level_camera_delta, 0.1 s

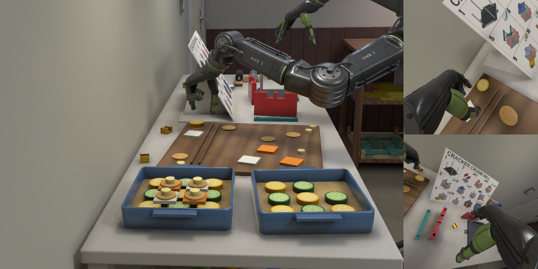R 302 250 1716, 0 100 0, -89 0 47, 96, tips 15 -12 123, 21 106 124, 4 106 125, -13 107 122, -28 104 102. L -7 403 1492, 0 100 1, 83 0 -56, 33, tips 15 -13 124, 15 -80 125, 6 -43 74, -10 -40 66, -22 -39 59. Base. Camera 1367, -1 31 95, 100 2 0

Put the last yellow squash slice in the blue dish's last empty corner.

R500500500500500500500t500500500 L485508532500510501501t500499500i500500500m500500500r500500500l500500500 B500500500
